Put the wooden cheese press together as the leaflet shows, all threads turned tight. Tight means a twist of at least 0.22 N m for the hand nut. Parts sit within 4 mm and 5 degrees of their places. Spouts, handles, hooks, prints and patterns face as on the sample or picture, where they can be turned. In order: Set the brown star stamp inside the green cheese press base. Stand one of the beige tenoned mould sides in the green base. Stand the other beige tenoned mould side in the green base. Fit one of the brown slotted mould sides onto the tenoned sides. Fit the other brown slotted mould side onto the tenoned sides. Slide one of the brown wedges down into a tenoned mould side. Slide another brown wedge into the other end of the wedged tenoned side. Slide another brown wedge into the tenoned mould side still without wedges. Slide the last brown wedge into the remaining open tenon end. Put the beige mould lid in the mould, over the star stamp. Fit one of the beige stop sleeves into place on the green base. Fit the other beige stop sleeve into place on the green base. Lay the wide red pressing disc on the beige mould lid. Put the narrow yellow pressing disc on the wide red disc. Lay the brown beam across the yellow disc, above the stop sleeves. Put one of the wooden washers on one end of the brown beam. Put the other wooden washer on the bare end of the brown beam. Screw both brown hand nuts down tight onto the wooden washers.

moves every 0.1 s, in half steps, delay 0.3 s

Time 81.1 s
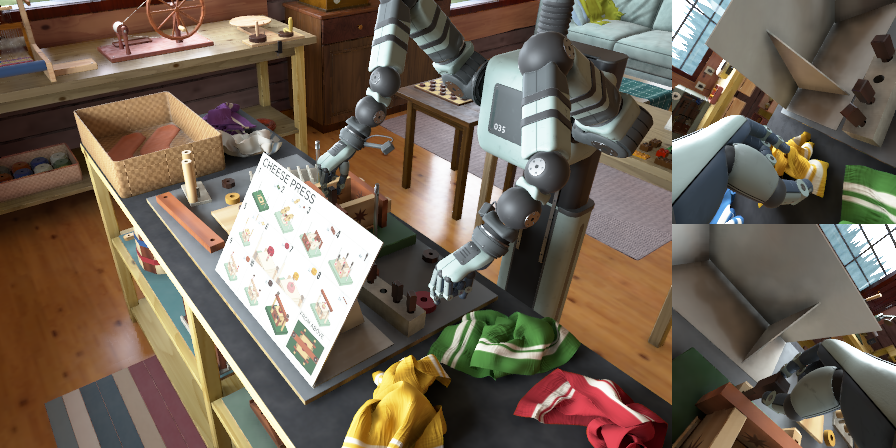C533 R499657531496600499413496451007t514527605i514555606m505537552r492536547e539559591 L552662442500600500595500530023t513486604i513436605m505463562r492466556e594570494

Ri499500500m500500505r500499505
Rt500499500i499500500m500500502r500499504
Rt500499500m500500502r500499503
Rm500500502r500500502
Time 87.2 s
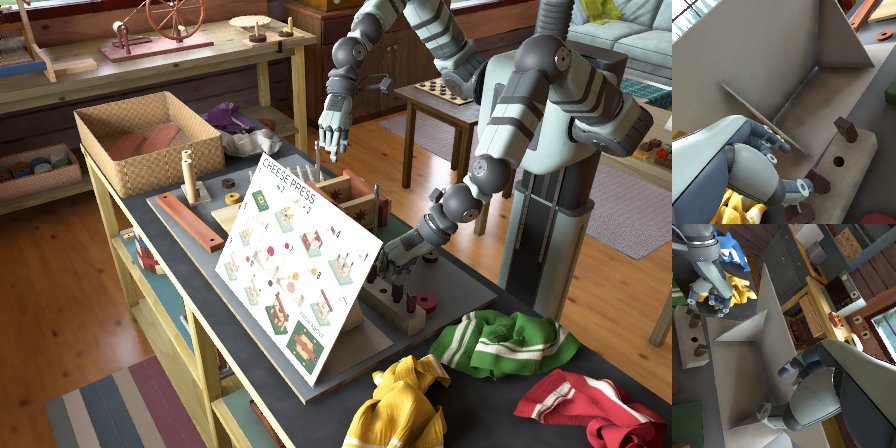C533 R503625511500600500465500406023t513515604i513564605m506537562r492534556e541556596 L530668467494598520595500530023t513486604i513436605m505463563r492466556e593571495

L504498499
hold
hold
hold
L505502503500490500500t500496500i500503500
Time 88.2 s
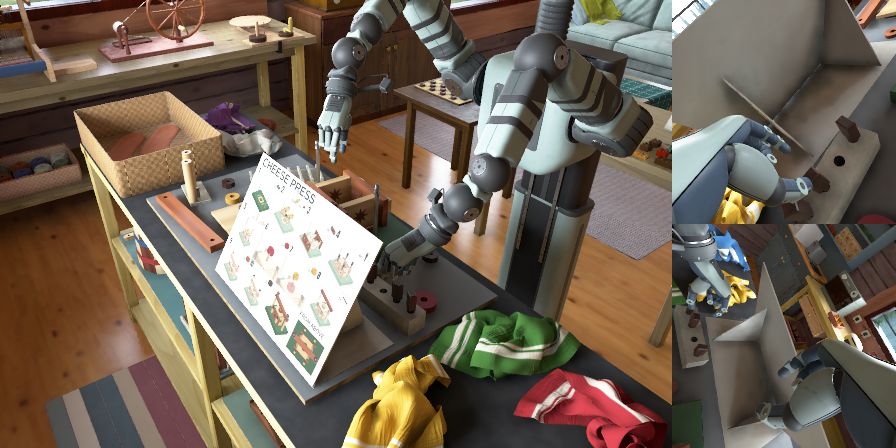C533 R502625511500600500465500406023t513515604i513564605m506537562r492534556e541556596 L531669468492598519592500539018t513482604i513439605m505463563r492466556e594570496

L502532502500494500500t501488497i501511497m500500499r500500499e488520490
L502534502t499507502i498493502m500500501r500500501e486526491
L502520502e490518494
L502506502t499508502i499492502e495508497
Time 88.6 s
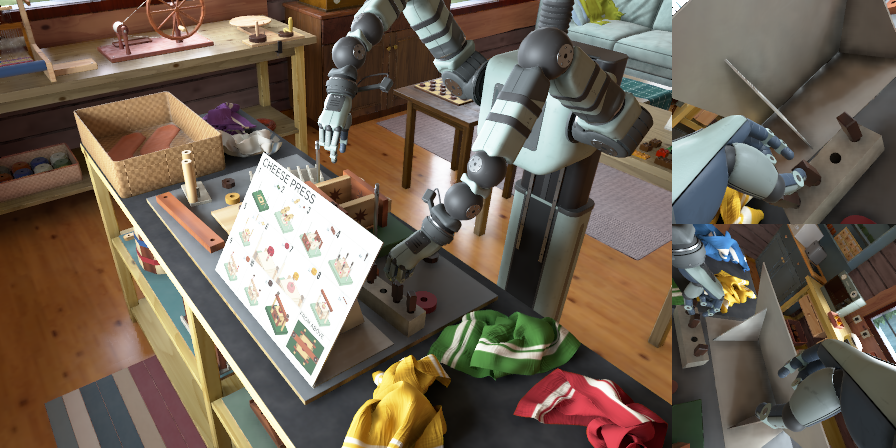C533 R503625511500600500465500406023t513515604i513564605m506537562r492534556e541556596 L532672469489598518586500551004t513473603i514448603m505463561r492466554e594569496

Li500497501e497504497
Li500499500
hold
L502500500
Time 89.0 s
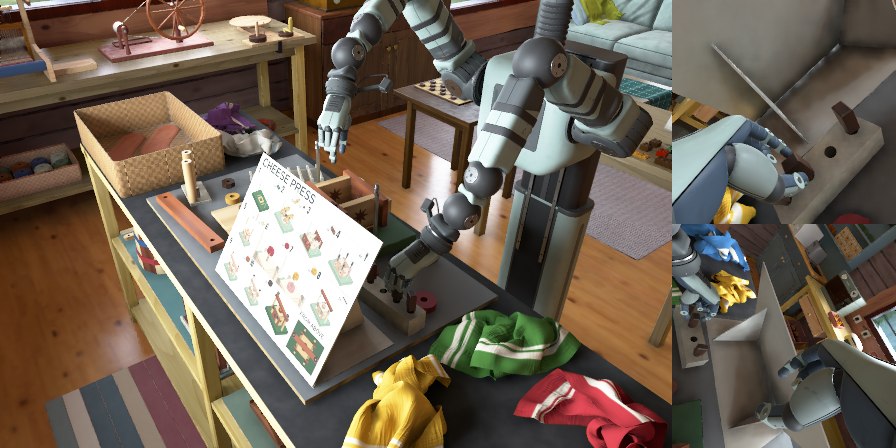C533 R502625511500600500465500406023t513515604i513564605m506537562r492534556e541556596 L532677469489598518585500552014t512479605i513442605m505463562r492466555e592572495

hold
hold
Lt501497500i500502500
Lt500493500i500505500
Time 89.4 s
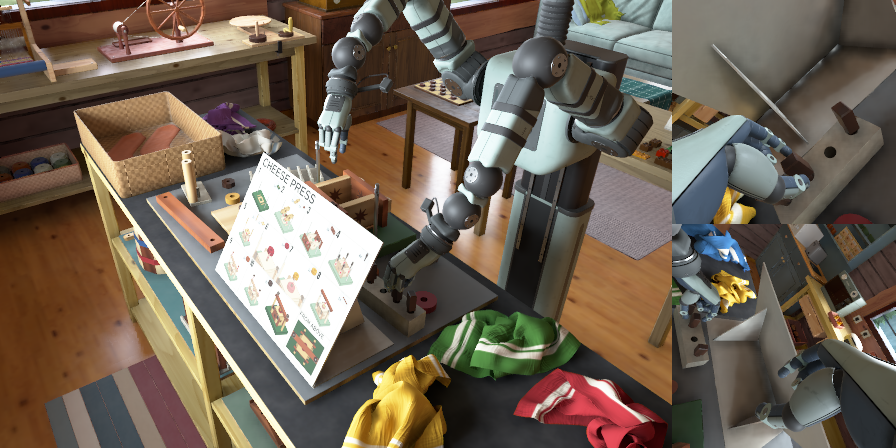C533 R502625511500600500465500406023t513515604i513564605m506537562r492534556e541556596 L532677469489598518585500552015t512480605i513441605m505463562r492466555e592572494

hold
Lt500494500i500505500
Lt500495500i500505500
Lt500495500i500505500
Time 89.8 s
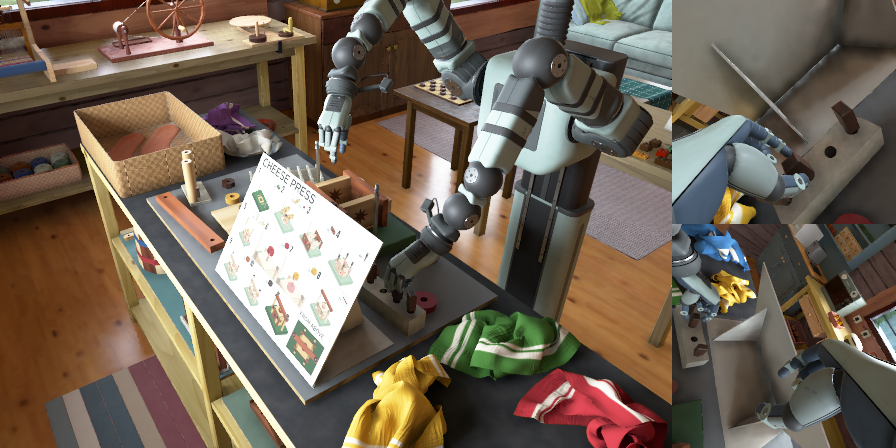C533 R502625511500600500465500406023t513515604i513564605m506537562r492534556e541556596 L532677469489598518585500552010t513477605i513444605m505463562r492466555e592572494

Lt500495500i501506500
Lt501496498i501505498
Lt501490496i502510496m500500498r500500498
Lt502484494i503515494m500500497
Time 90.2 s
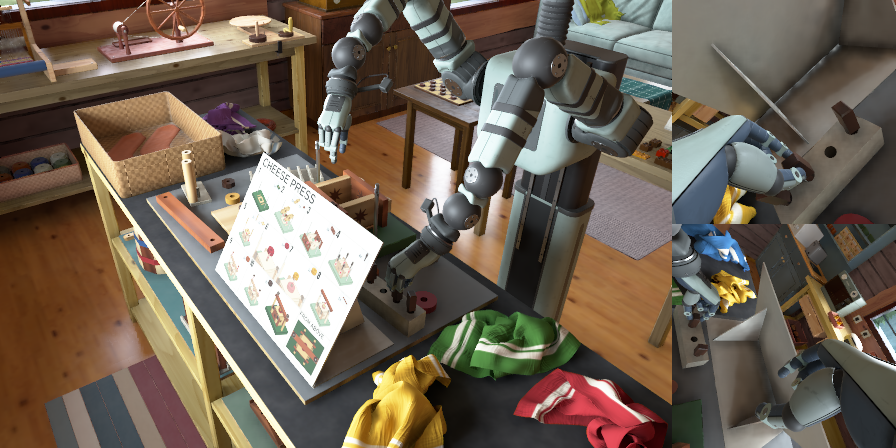C533 R502625511500600500465500406023t513515604i513564605m506537562r492534556e541556596 L532677469489598518585500552003t512472605i513448606m505463562r492466555e592572494

Lr500500497
L502500502m500500497e514500472
Lt502485494i501515494m500500497r500500498e529500444
L504500499r500500498e538502432
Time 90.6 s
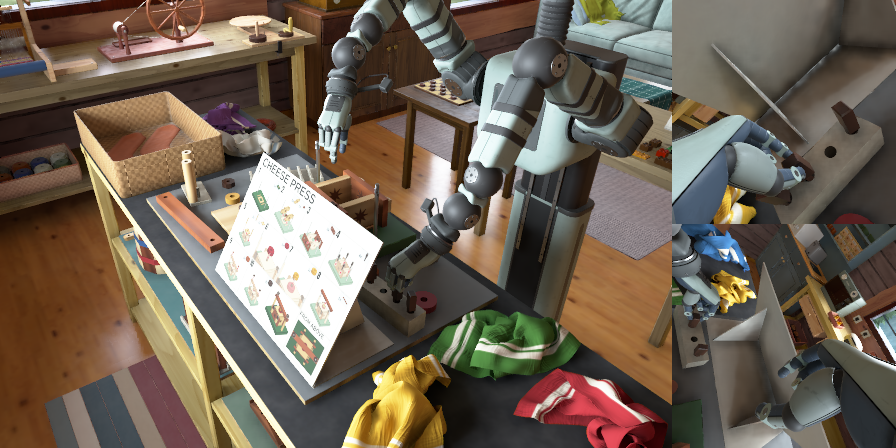C533 R502625511500600500465500406023t513515604i513564605m506537562r492534556e541556596 L532677469489598518585500552002t513471604i514450605m505463560r492466554e592572494

Lm500500497r500500498e538510430
L504500499500498500500e538518432
L502502502m500500498r500500498e537524434
Lm500500498r500499498e535532437
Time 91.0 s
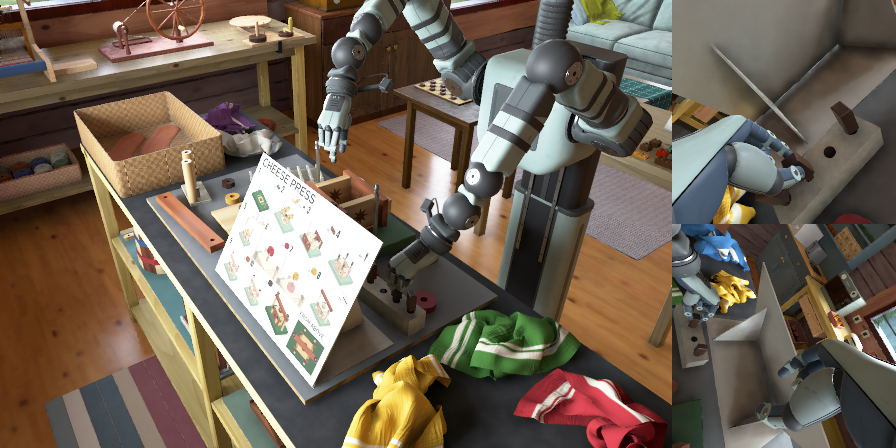C533 R502625511500600500465500406023t513515604i513564605m506537562r492534556e541556596 L532677469489598518586500552001t513470604i514450605m505463557r492466551e597572486

L502502502e534536441
Le533542446
Lt502485495m500499498r500499499e531548448
L502504502e528552453
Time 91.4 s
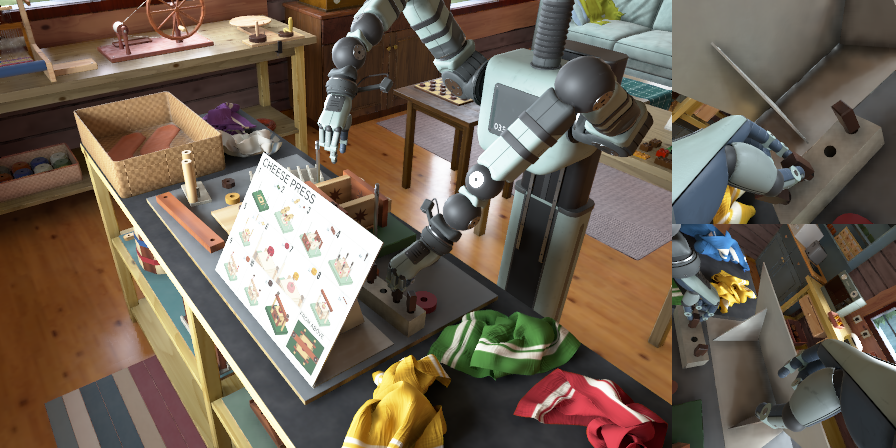C533 R503625511500600500465500406023t513515604i513564605m506537562r492534556e541556596 L532676469489598518585500552001t513471604i513450605m505463555r492466549e607577469

Le525554457
L504504501500500498500e524556462
L504486501
L502462502
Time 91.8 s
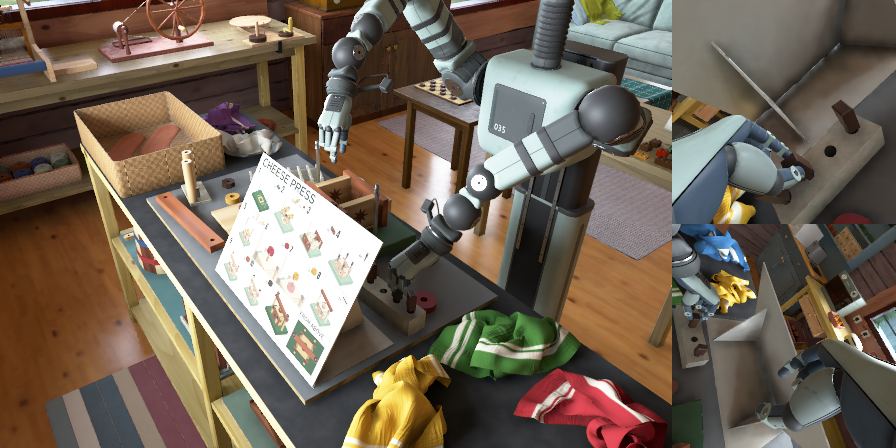C533 R503625511500600500465500406023t513515604i513564605m506537562r492534556e541556596 L532676469488598518585501552002t513471604i513450605m505462553r492464548e614587459

L499436504
L501426504
L501426504
L500428502
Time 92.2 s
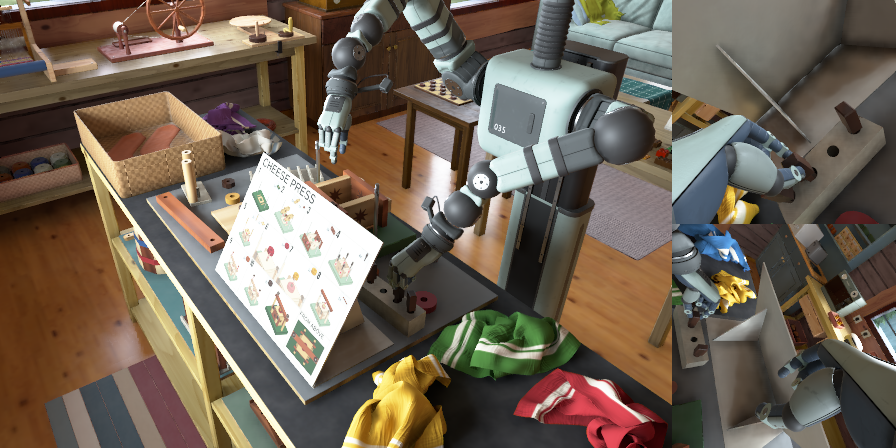C533 R502625510500600500465500406023t513515604i513564605m506537562r492534556e541556596 L532671468489598518585500552002t513471604i513450605m505462552r492464548e618587457

L500440508
L500456518
L500468545
L500474574
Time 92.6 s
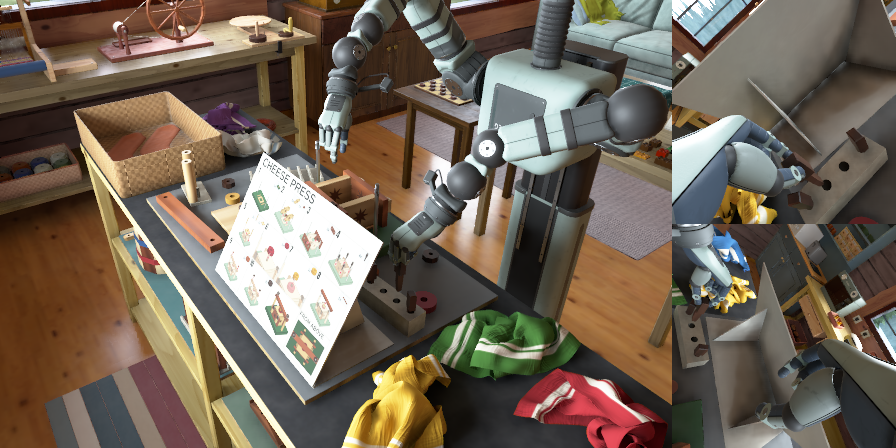C533 R503625511500600500465500406023t513515604i513564605m506537562r492534556e541556596 L532656469489598517585500552002t513471604i513450605m505462552r492464548e621579460

L503476596
L507478607e469476536
L510478610e466474542
L512480610
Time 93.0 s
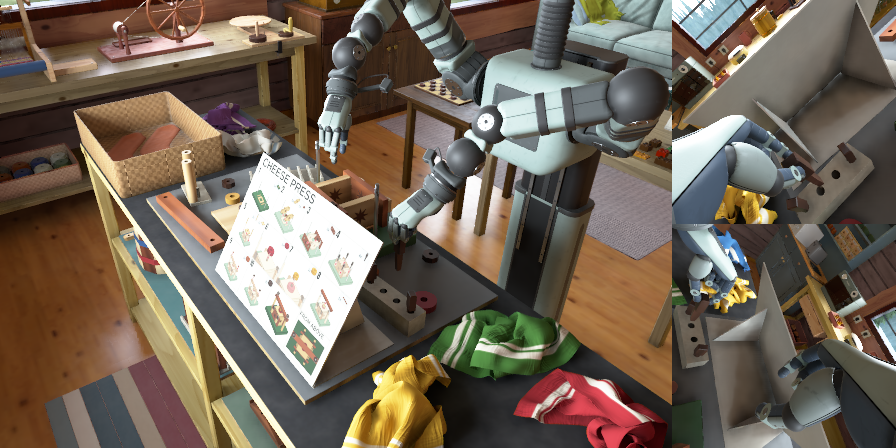C533 R503625511500600500465500406023t513515604i513564605m506537562r492534556e541556596 L532650479489598517585500552002t513471604i513450605m505462552r492464548e618573465

L512480610502500500500
L510482610
L504482610
L500484611
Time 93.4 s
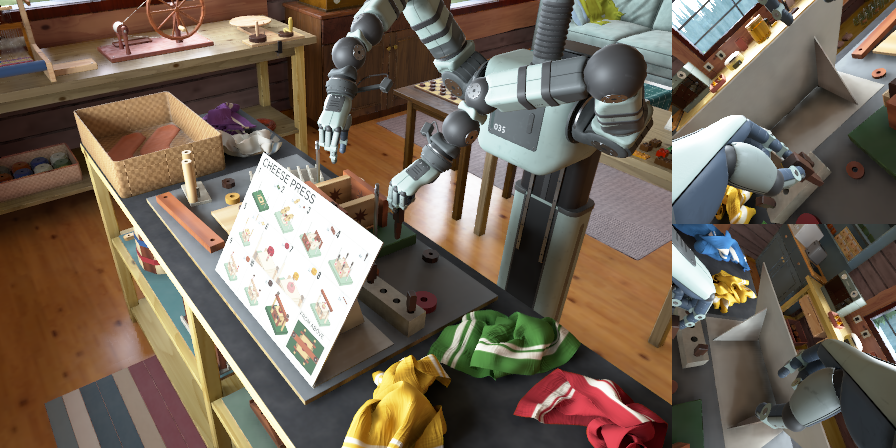C533 R502625511500600500465500406023t513515604i513564605m506537562r492534556e541556596 L535646502489598517585500552002t513471604i513450605m505462552r492464548e611567476

L496488612
L491492608
L487500605e454508580
L485506600e453518574
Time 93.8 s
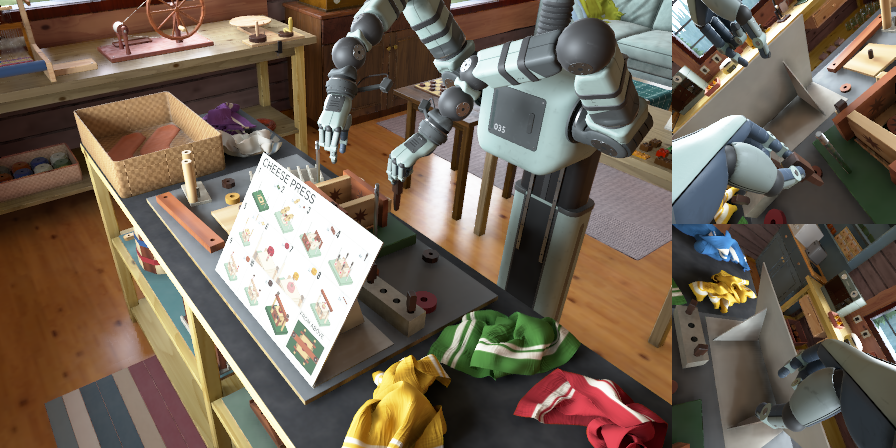C533 R502625511500600500465500406023t513515604i513564605m506537562r492534556e541556596 L535643522489598518585500552002t513471604i513450605m505462552r492464548e606562488

L489514578e462522560
L492520549
L497532523
L501542506e475528506
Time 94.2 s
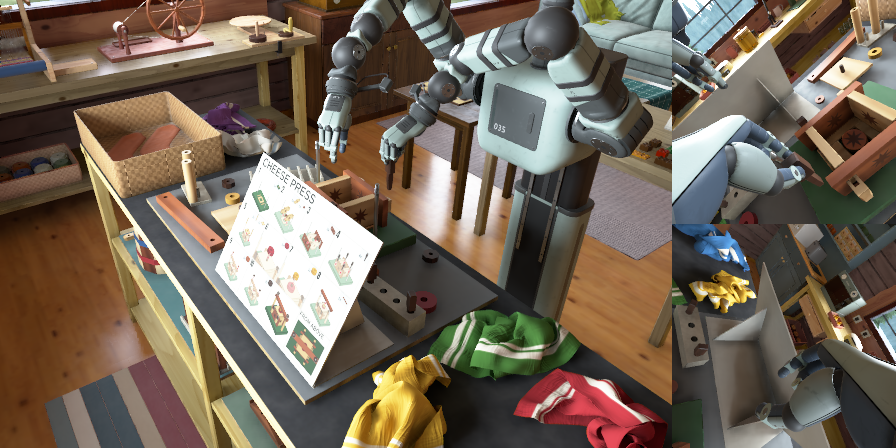C533 R502625511500600500465500406023t513515604i513564605m506537562r492534556e541556596 L533643544490598518585500553002t513471604i513450605m505462552r492464548e597563505

L504534499e477528497
L504516499e487516495
hold
hold
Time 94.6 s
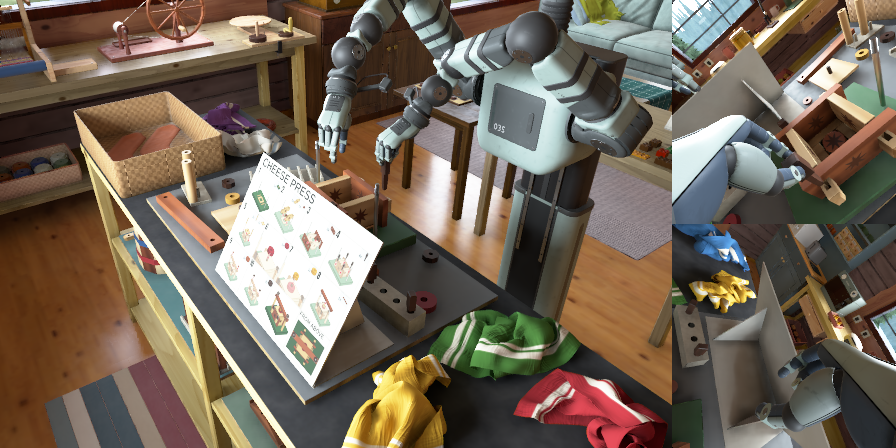C533 R502625511500600500465500406023t513515604i513564605m506537562r492534556e541556596 L532651551490598518585499552002t513471604i513450605m505462552r492464548e591568511

L504498499
Le494510493
Le488520484
L502500500e484528481
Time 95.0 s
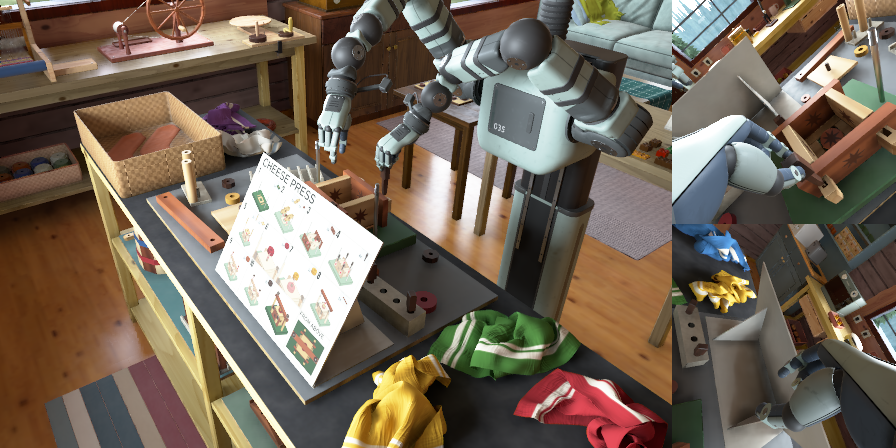C533 R502625511500600500465500406023t513515604i513564605m506537562r492534556e541556596 L532652551489598518585500552002t513471604i513450605m505462552r492464548e590569511

L502506498496500501500e483526489
L500516500495498503500
L500522502495498503500
L502522500
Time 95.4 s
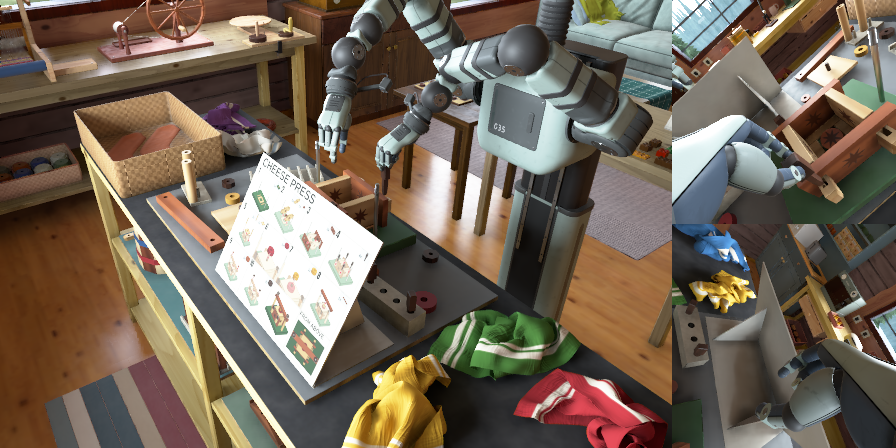C533 R502625511500600500465500406023t513515604i513564605m506537562r492534556e541556596 L532652551489598518585500552002t513471604i513450605m505462552r492464548e587573508

L502520498
L504520499
L504520499
hold
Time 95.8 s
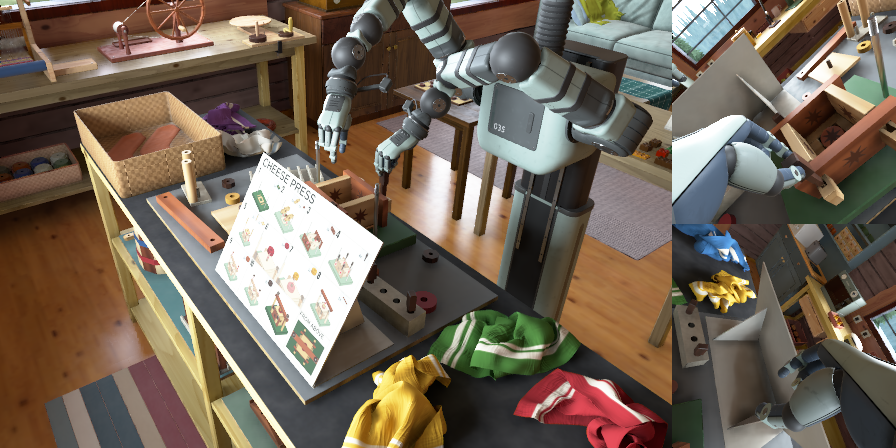C533 R502625511500600500465500406023t513515604i513564605m506537562r492534556e541556596 L531657551488598515585503553002t513471604i513450605m505462552r492464548e586575510

hold
hold
hold
Lt501489497i502510497
